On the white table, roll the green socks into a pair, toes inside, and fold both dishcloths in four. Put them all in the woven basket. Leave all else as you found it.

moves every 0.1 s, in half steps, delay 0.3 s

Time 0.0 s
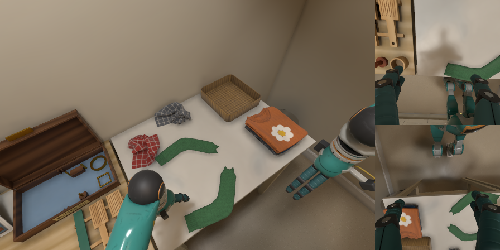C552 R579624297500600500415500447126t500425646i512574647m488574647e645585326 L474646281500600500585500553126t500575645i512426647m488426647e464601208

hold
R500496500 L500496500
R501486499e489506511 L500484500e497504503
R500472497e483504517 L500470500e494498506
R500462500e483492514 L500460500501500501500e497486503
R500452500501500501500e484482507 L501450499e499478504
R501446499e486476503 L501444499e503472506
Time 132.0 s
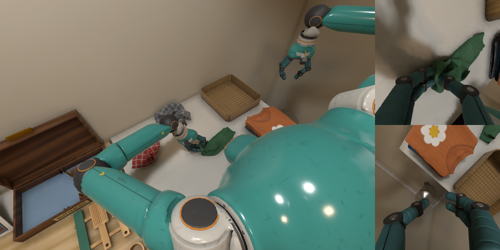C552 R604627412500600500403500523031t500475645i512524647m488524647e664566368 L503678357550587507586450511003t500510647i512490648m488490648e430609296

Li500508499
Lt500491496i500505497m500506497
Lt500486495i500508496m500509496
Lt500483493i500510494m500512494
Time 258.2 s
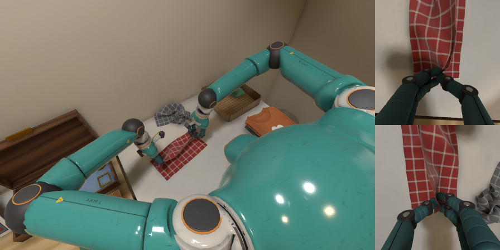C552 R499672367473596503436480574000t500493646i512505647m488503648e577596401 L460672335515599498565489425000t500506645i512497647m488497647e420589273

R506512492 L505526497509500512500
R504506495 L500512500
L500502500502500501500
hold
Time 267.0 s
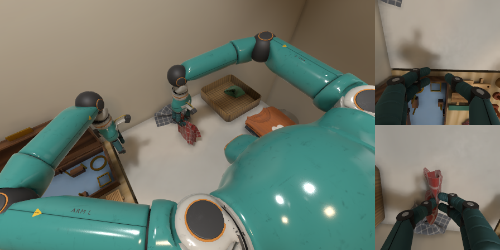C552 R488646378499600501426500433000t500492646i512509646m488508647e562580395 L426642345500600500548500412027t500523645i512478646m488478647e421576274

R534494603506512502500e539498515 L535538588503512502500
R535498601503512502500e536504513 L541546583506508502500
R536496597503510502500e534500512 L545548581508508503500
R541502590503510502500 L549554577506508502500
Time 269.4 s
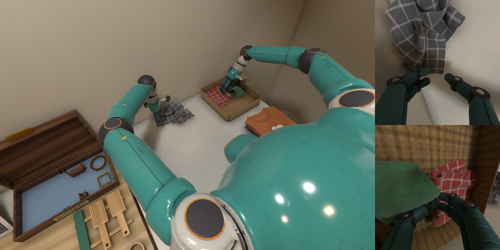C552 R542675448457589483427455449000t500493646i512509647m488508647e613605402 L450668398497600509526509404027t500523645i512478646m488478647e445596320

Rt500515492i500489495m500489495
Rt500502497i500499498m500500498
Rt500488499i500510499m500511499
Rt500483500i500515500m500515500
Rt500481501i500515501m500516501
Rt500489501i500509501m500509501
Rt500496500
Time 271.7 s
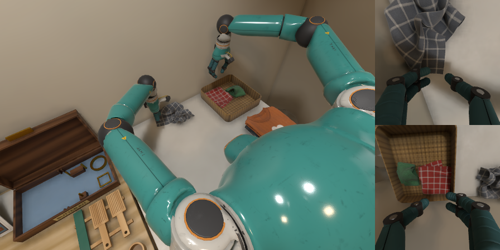C552 R529635440495600508415500447032t500475645i512524646m488524647e599577404 L450669398498600509526509404027t500523645i512478646m488478647e445596320

R500530484490540503500t500507498i500495499m500494499
R500538480486552505500t500503499i500498499m500498499
R502538478485558506500t500507498i500494499m500494498
R502540478485562506500t500498501i500501500m500502500e512514501
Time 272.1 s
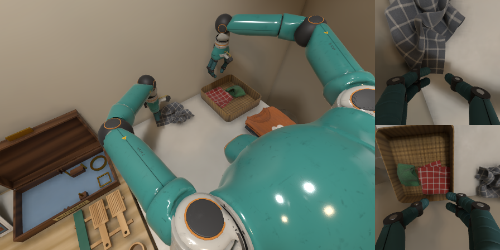C552 R529637438496600505410498456031t500475645i512524646m488523647e599578404 L451668398497600509526509404027t500523645i512478646m488478647e445596320

R502540478483562505500i500501501m500502501
R500538480485562506500
R500540480488562509500
R502538481490562510500
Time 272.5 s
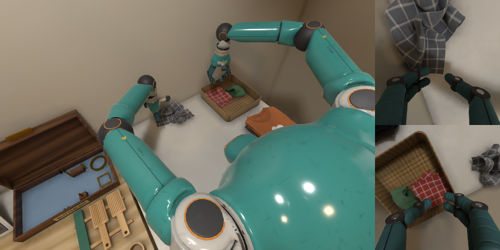C552 R529646434492600497400492500022t500480644i512520646m488520646e601582405 L451668398497600509526509404027t500523645i512478646m488478647e445596320

R501536483491562511500e531510499
R501536483493562509500
R499536482493560509500
R500540484493554509500
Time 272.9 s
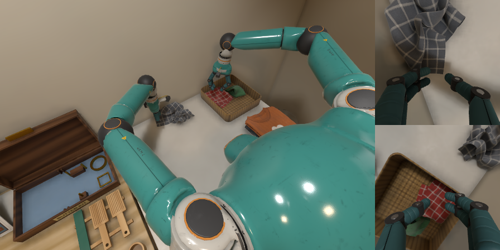C552 R528655429483598493412488547027t500477645i512522647m488522647e607586405 L451669398498600509526509404027t500523645i512478646m488478647e445596320

R500542487494546508500
R499548492496526505500
R498550493
R498546496
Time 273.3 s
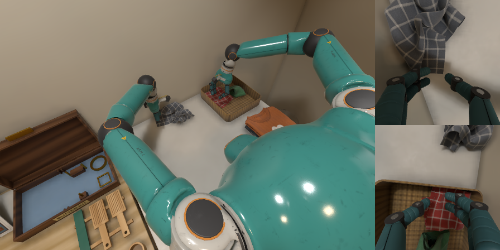C552 R528663426474596497441486580027t500477645i512522647m488522647e612589404 L451668398497600509526509404027t500523645i512478646m488478647e445596320

R500540497e490514500
R500534500
R500526500
R501516498
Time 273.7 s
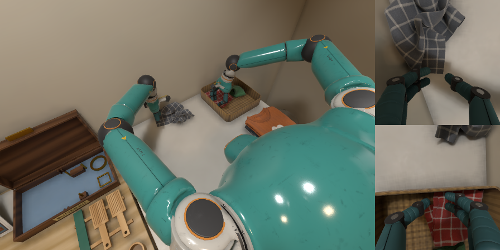C552 R528674425472596498447486584027t500477645i512522647m488522647e611594404 L450669398497600509526509404027t500523645i512478646m488478647e445596320

hold
hold
Rt500499501
R500506500t500503501i500495500m500495500
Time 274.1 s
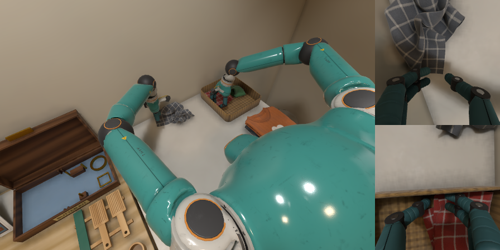C552 R528677424472596498447486584027t500478645i512522647m488522647e610595404 L451669398497600509526509404027t500523645i512478646m488478647e445596320

R499506502
R498506503t500504501i500495500m500495500
R499506504t500505500i500495500m500495500
R499506504t500505500i500495500m500495500
R499506504t500505500i500495500m500495500
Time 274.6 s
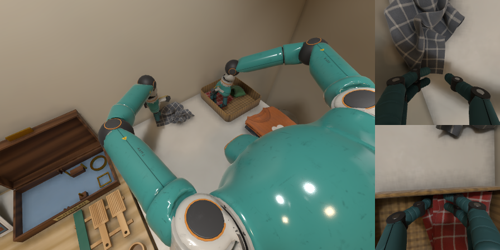C552 R527677425472596498447486584021t500480645i512518647m488519647e610596404 L451669398498600509526509404027t500523645i512478646m488478647e445596320

R499506504t500505500i500495500m500495500
Rt500505500i500495500m500495500
R499506502t500505500i500495500m500496500
R499506502t500505500i500495500m500496500
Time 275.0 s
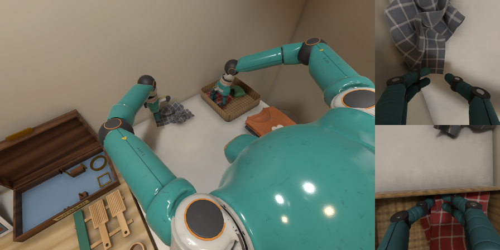C552 R527677426472596499447486584010t500486646i512513647m488514646e609596404 L451669398498600509526509404027t500523645i512478646m488478647e445596320

R499506502t500505500i500495500m500496501
R499506502t500506500i500495500
R500506503t500506500i500494500m500496501
R499506502t500506499i500494499m500495500
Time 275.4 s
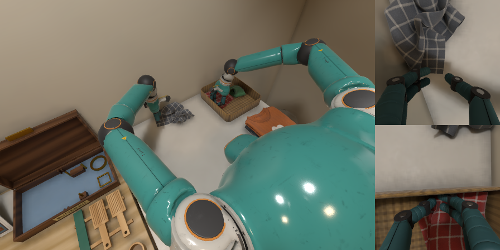C552 R526677427472596499447486584001t500490646i512507647m488510646e609596404 L451668398497600509526509404027t500523645i512478646m488478647e445596320

R499508502t500506499m500495500
R499508502t500505498i500497499m500498500
Rt500510495i500494497m500495498
Rt500515492i500490495m500492496
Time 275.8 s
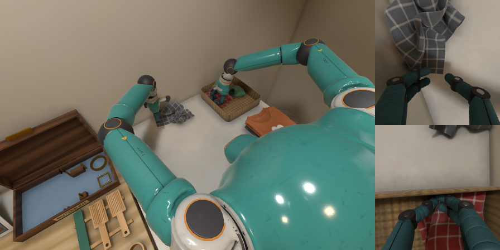C552 R526677427472596499447486584000t500494647i512503647m488507646e608596404 L451668398497600509526509404027t500523645i512478646m488478647e445596320

Rt500515492i500489495m500490496
hold
Rm500491497
R504502498
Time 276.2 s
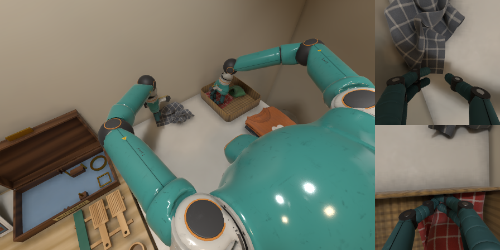C552 R525677428472596499447486584000t500496646i512501646m488506646e608596404 L451669398497600509526509404027t500523645i512478646m488478647e445596320

R510494497500496500500
R515490497502490501500
R520488498503484502500
R521490499503484502500
R521494499503486502500
R517498498502488501500
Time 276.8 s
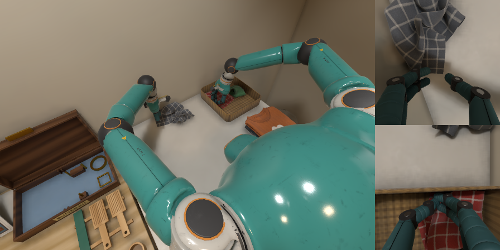C552 R528676427472596498443485581000t500496646i512501647m488505646e611595404 L450668398497600509526509404027t500523645i512478646m488478647e445596320

hold
hold
hold
R489504501498510499500
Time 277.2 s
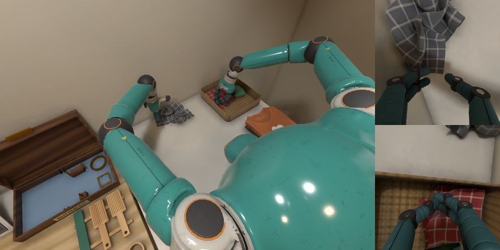C552 R532675427470595497436482574000t500496646i512501647m488505646e615594403 L451668398497600509526509404027t500523645i512478646m488478647e445596320

R479508504497520498500
R473510505495520496500
R476510504497516498500
R488506503498510499500
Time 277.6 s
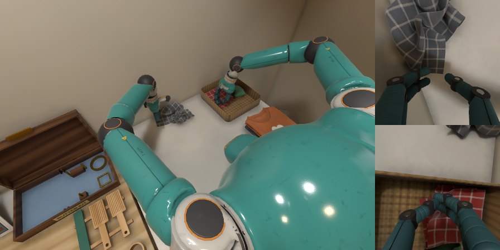C552 R530675427471596498439483578000t500496646i512501647m488505646e612595404 L451668398497600509526509404027t500523645i512478646m488478647e445596320

R497502500
hold
hold
R501502498
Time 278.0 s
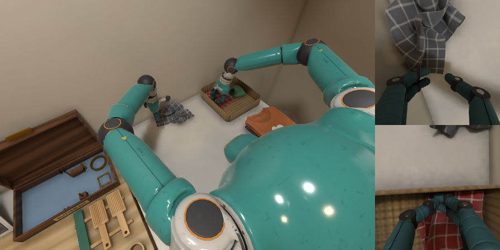C552 R526677428472596499448486584000t500496646i512501647m488505646e609596404 L450668398497600509526509404027t500523645i512478646m488478647e445596320

R502500497t500506496i500498497m500498498
R504500495t500492499i500511500m500508500
R504500495t500484500i500517500m500516501
R504500495t500481500m500517501
R504500495t500485501i500514501
